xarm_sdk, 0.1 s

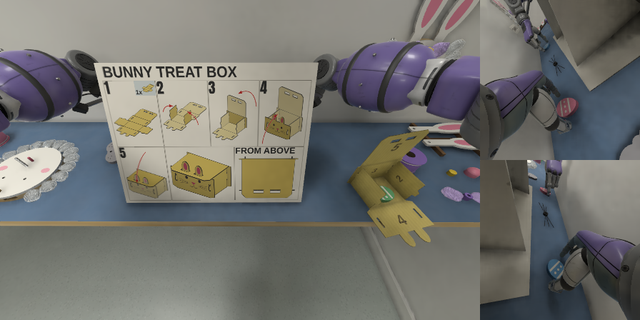R 641 -95 22, -3 1 -100, 48 87 0, 40, tips 15 9 124, 15 84 125, 6 43 74, -10 40 66. L 641 285 23, 20 1 -98, -7 100 0, 40, tips 15 -9 124, 15 -85 125, 6 -44 75, -10 -40 66. Base. Head 1 49. Camera 180 2 397, 66 1 -75, 2 -100 0
right.set_servo_cartesian([640.7, -94.6, 22.1, -179.7, -2.0, 151.0])
right.set_gripper_position(352)
right.move_thumb(14.9, 9.3, 124.5)
right.move_index(15.1, 84.5, 125.3)
right.move_middle(6.3, 43.5, 74.0)
right.move_ring(-9.9, 40.4, 66.1)
left.set_servo_cartesian([641.5, 284.7, 22.5, 180.0, 11.8, -176.2])
left.set_gripper_position(356)
left.move_thumb(15.1, -8.9, 124.3)
left.move_index(15.2, -84.6, 125.5)
left.move_middle(6.0, -43.6, 74.8)
left.move_ring(-10.1, -40.0, 66.0)
base.move(0.0, 0.0, 0.0)
head.move(1.1, 48.7)

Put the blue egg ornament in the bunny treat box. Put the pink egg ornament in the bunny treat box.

right.set_servo_cartesian([641.0, -94.6, 16.2, -180.0, -2.1, 150.9])
right.set_gripper_position(355)
right.move_thumb(15.0, 9.0, 124.5)
right.move_index(15.1, 84.4, 125.3)
right.move_middle(6.3, 43.5, 73.8)
right.move_ring(-9.9, 40.6, 65.7)
left.set_servo_cartesian([641.6, 284.6, 16.8, 180.0, 11.9, -176.1])
left.set_gripper_position(355)
left.move_thumb(15.1, -8.8, 124.3)
left.move_index(15.2, -84.9, 125.4)
left.move_middle(6.5, -43.3, 74.1)
left.move_ring(-10.1, -40.0, 65.9)
base.move(0.0, -0.1, 0.0)
